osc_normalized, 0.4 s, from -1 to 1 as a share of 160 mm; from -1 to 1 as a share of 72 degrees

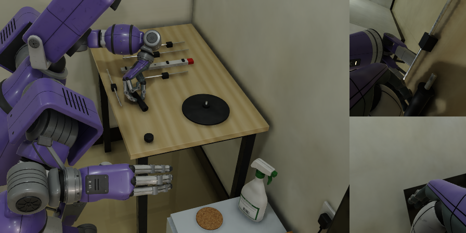R 244 -421 366, 72 42 -55, 67 -63 40, 96, tips 15 -12 123, 21 106 124, 4 106 125, -13 107 122. L 424 242 20, 6 -56 -82, 99 11 0, 18, tips 15 -27 124, 24 -60 126, 6 -60 126, -10 -40 66. Base. Camera 79 -971 997, 29 71 -65, 94 -34 5

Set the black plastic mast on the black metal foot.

[0.000, 0.000, 0.000, 0.000, 0.000, 0.000, -1.00, 0.000, 0.000, 0.000, 0.000, 0.000, 0.000, 0.000, 0.000, 0.000, 0.000, 0.000, 0.000, 0.000, 0.001, 0.096, 0.004, 0.000, 0.000, 0.99, 0.003, -0.049, -0.018, -0.004, 0.026, -0.011, 0.001, 0.021, -0.012, 0.000, 0.002, -0.031, 0.000, 0.000, 0.000]
